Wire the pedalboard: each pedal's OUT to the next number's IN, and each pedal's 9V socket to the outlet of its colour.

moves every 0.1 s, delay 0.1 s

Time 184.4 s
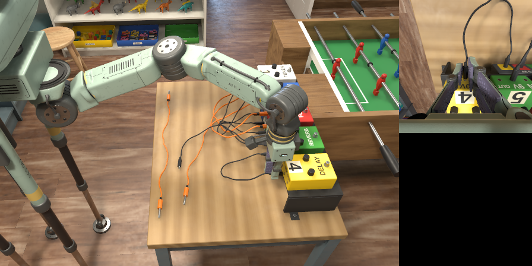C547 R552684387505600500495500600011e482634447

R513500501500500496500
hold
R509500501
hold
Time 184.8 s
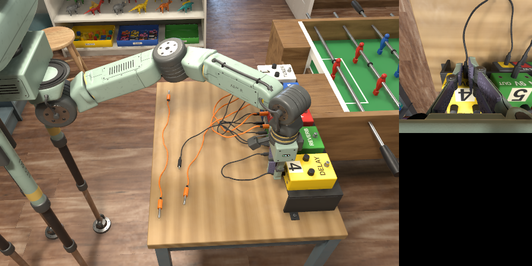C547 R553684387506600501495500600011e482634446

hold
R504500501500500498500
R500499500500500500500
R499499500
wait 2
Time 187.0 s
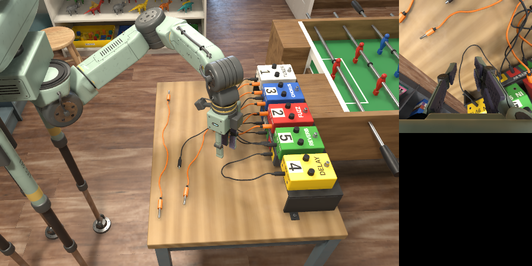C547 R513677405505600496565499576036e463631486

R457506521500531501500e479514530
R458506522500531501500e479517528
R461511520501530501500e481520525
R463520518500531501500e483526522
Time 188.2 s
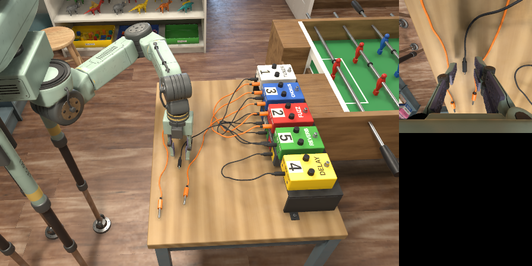C547 R485701419500600494600500494036e450654505

R499510498500499500485
R498520498500498500500
R498519498
R499511499
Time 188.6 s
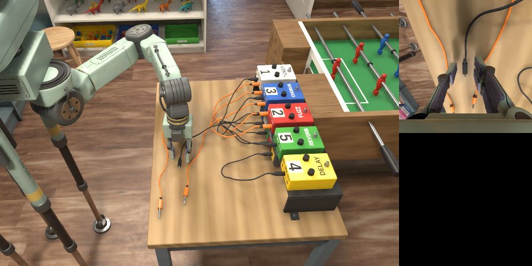C547 R484706419500600495600500496029e450657505

R499505500
hold
R500500500
R500500500500500500479
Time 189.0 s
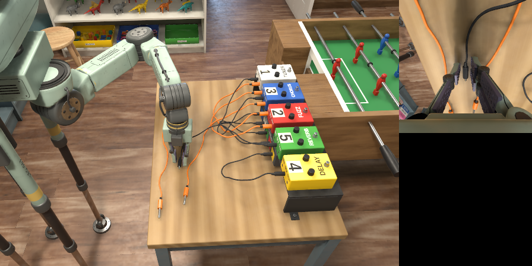C547 R484708419500600494600500496021e450658505

hold
hold
hold
hold
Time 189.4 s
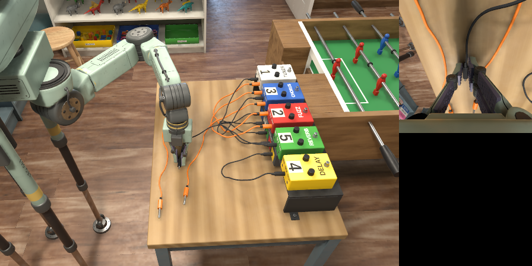C547 R484708419500600494600500496011e450658505

hold
hold
hold
R500482500500498500500
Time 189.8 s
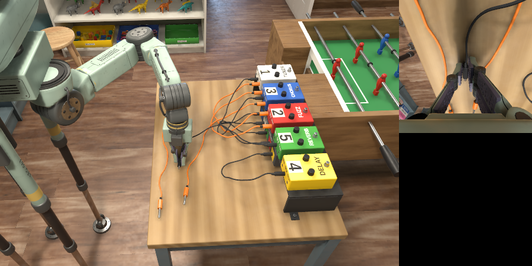C547 R484708419500600494600500496011e450658505

R501464500500494500500e500476498
R501455500500484500500
R503456501500475500500
R511459504500470500500
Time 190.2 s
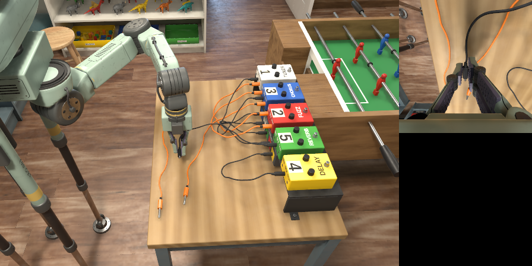C547 R485689419502600495597499523011e449647504

R520464507500469501500e497470495
R531474511500469501500
R538485513500470500500
R542492515500470499500
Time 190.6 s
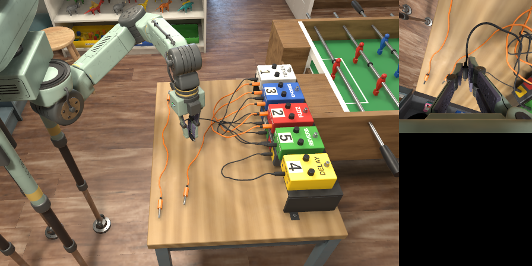C547 R499679424503600496576501565011e449637502

R543494515500470499500e505487491
R543495515500470499500e507487489
R544495515501469499500e510489487
R543495515501470499500e512491486
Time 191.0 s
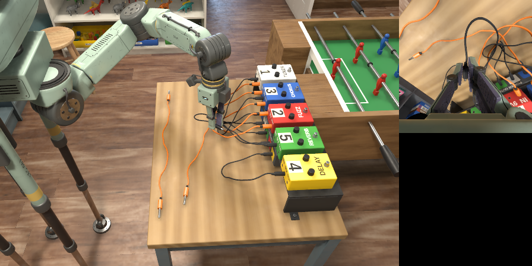C547 R518676431504600498540500592011e453632497

R543495515500470499500e513493485
R543495515500470499500e514493483
R543498515500471499500e516495481
R543505515501481499500e518502481
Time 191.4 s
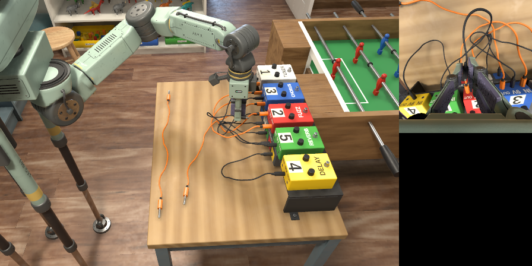C547 R536675437505600499498501600011e459629489

R539515513501492499500e518510484
R526522508e513513491
R513523503e506511498
R504515500
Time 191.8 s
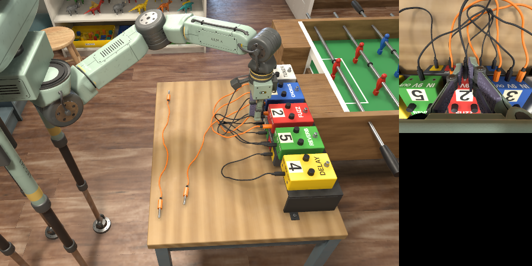C547 R546682440505600500494500600011e465634485

hold
hold
hold
hold
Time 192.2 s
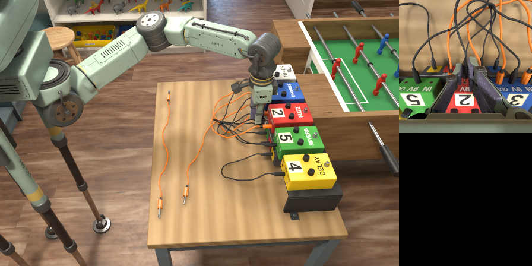C547 R546684440506600500495500600011e465634485

R502500500
R504501499
R506501499
R507500500
R508500501500500499500
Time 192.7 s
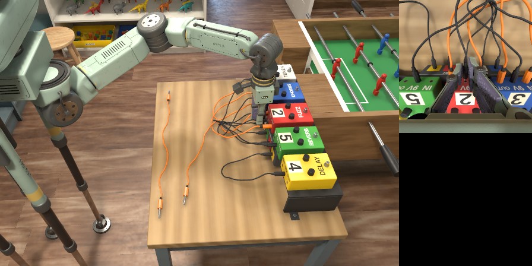C547 R548684440505600500495500600011e467635483

R510500501
R511501500500500497500
R513501500500500495500
R511501500
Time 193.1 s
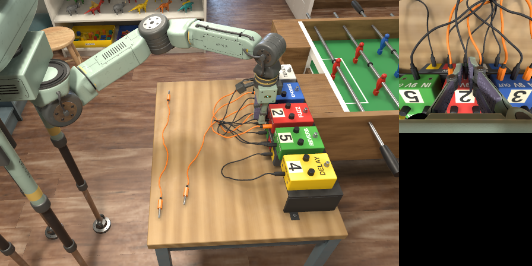C547 R550684440506600501495500600011e468636482

R509500500
hold
hold
R504500500500500498500
R500500500500500500500
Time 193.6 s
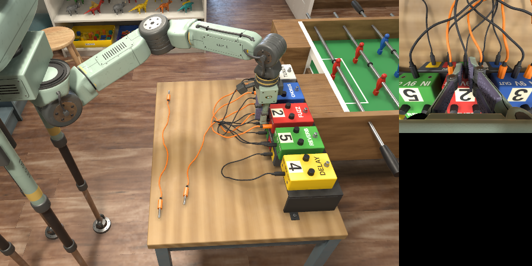C547 R550684440506600501495500600011e468636482

R499500500
hold
hold
hold
R499500500500500500510
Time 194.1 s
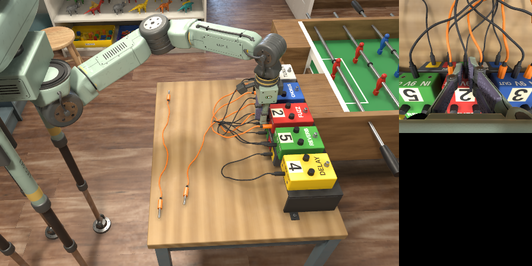C547 R550684440506600501495500600011e468636482

R499500500500500501506
hold
R500500500
R499497500
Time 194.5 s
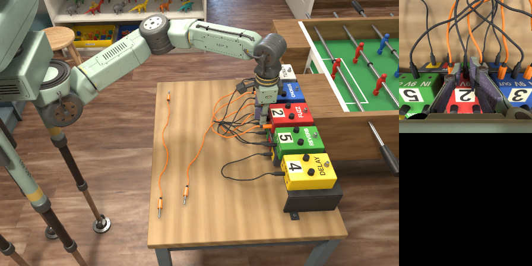C547 R550684440505600501495500600017e468636482

R492484497
R483472492500501499519e491483504
R472476482499508499500e487484509
R464488473500517500500e488491510
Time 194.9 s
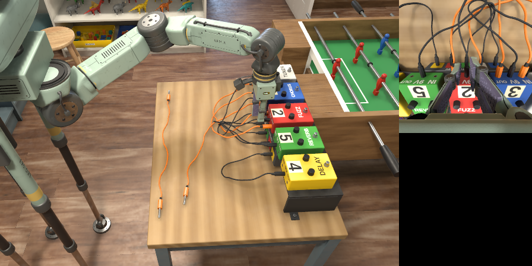C547 R542675436506600500500500600021e464631484

R463500469500525501500e492499509
R463504469500529501500e495503508
R463505469500531501500e497504506
R464505469500531501500e499505504
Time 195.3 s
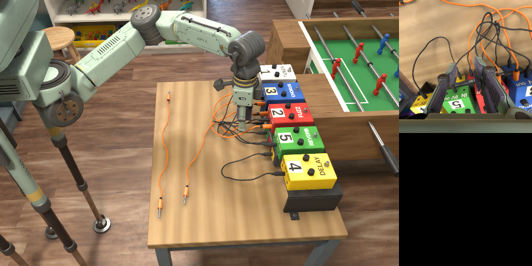C547 R528676424506600499534499594036e461631488

R465505469499531501500e502507501
R465505468499531501500e504508499
R465505469500530501500e506508497
R464505469500531501500e508508495
